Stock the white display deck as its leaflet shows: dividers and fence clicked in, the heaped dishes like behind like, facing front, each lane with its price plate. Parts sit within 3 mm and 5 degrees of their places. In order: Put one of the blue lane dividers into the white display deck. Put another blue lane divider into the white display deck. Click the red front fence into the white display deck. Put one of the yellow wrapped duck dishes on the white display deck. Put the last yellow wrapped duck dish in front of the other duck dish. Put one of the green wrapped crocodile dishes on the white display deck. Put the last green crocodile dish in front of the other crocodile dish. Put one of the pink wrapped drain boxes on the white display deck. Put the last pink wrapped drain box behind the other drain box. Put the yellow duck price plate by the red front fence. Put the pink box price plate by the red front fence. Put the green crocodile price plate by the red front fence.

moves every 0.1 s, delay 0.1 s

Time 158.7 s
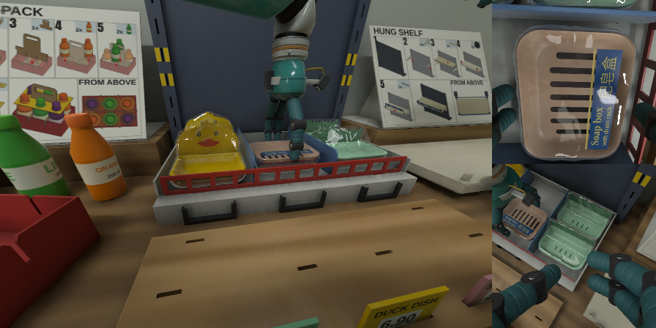C526 R575472320460582540572501569023t500480645i512519646m488520646e636460243 L516530329501600492516492402106t500563645i512439647m488439647e458470287 E491526

L501499495
L501499491
L502500489
L502500489
L501500493
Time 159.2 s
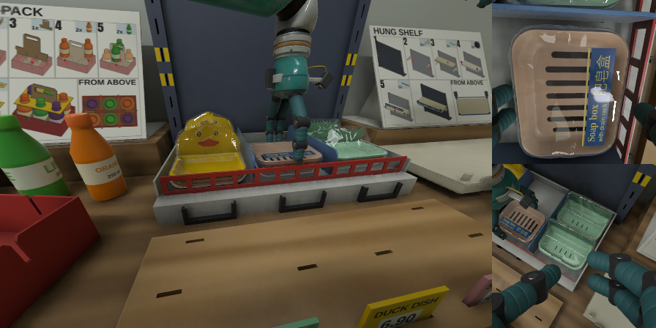C526 R575472320460582540572501569023t500480645i512519646m488520646e636460243 L517530325500599490516490402106t500563645i512439647m488439647e456471288 E491526

hold
hold
L501488500
L501475500
L500467500
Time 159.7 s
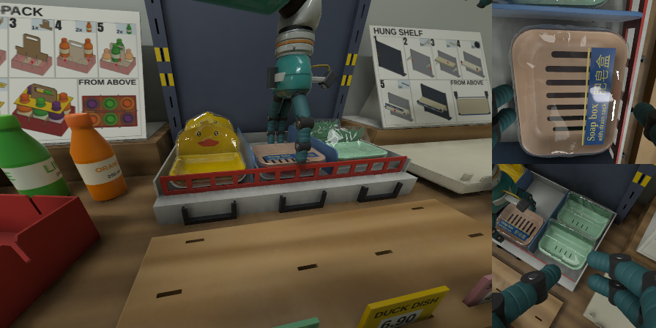C526 R575472320460582540572501569023t500480645i512519646m488520646e636460243 L517526324501599490516490402106t500563645i512439647m488439647e455468288 E491526

L500466500
L500463500
L500462500
L500465500
L499473500
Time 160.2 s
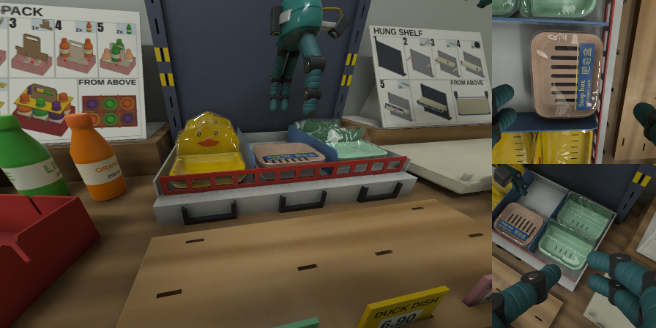C526 R575472320460582540572501569023t500480645i512519646m488520646e636460243 L517507324501599490516490402106t500563645i512439647m488439647e456457287 E491526

L499485500
L500495500
hold
hold
hold
B500502500
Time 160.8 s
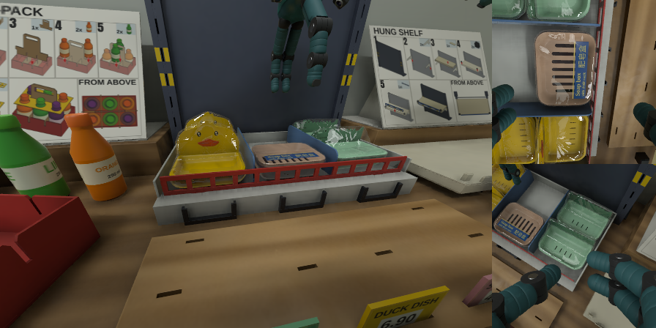C526 R575472320460582540572501569023t500480645i512519646m488520646e636460243 L517501324500599490516490402106t500563645i512439647m488439647e457455287 E491526

B500504500
B499507500
B498510500
B498512500
B498515500
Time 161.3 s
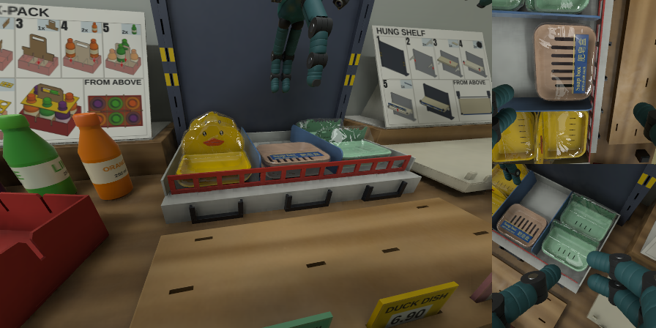C526 R575472320460582540572501569023t500480645i512519646m488520646e636460243 L517501324500599490516490402106t500563645i512439647m488439647e457455287 E491526

B498518500
B498520500
B497522500
B497525500
B497527499
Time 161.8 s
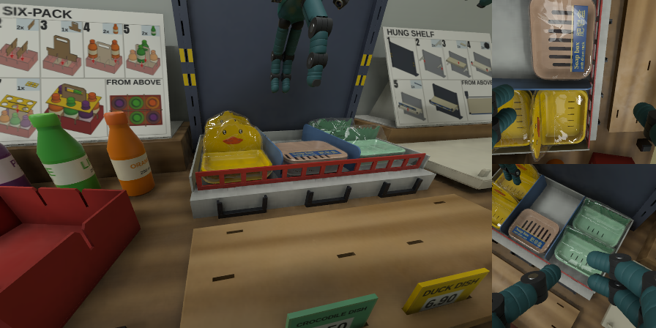C526 R575472320460582540572501569023t500480645i512519646m488520646e636460243 L517501324500599490516490402106t500563645i512439647m488439647e457455287 E491526

B496529499
B496530500
B496532500
B496534500
B495536500
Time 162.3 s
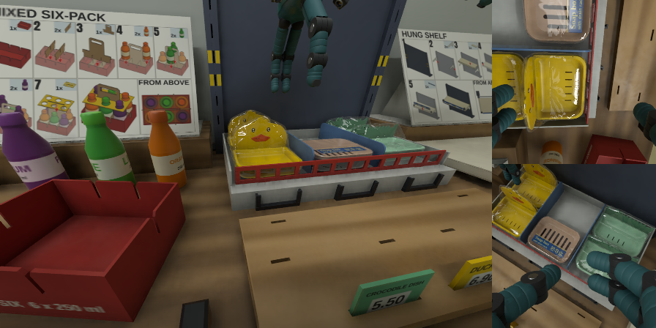C526 R575472320460582540572501569023t500480645i512519646m488520646e636460243 L517501324500599490516490402106t500563645i512439647m488439647e457455287 E491526

B495537500
B495537499
B495538499
B495539500
B495540500
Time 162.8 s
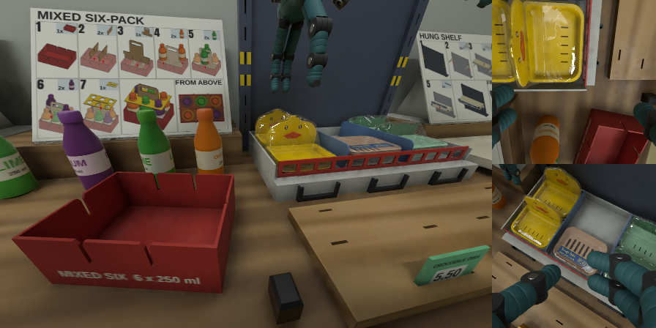C526 R575472320460582540572501569023t500480645i512519646m488520646e636460243 L517501324500599490516490402106t500563645i512439647m488439647e457455287 E491526

B495540500
B495540500
B495539500
B495539499
B495539499
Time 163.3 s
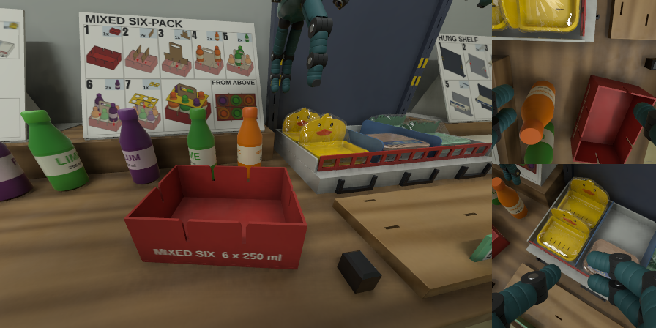C526 R575472320460582540572501569023t500480645i512519646m488520646e636460243 L517501324500599490516490402106t500563645i512439647m488439647e457455287 E491526

B495538500
B496537500
B496536500
B496535500
B496533500
